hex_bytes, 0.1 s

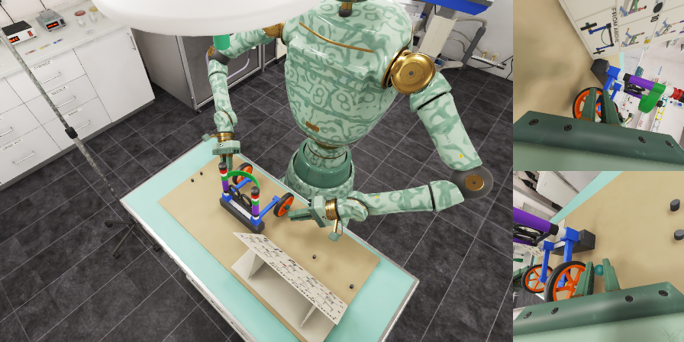R -135 902 705, 1 60 -80, -76 53 38, 17. L 102 870 496, -87 48 12, -47 -88 10, 10. Base. Camera 958, -2 78 62, 100 2 0

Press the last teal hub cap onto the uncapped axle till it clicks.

7F67FB7F08508208DBFFF7D388A7EA8277F085EFFF800800800
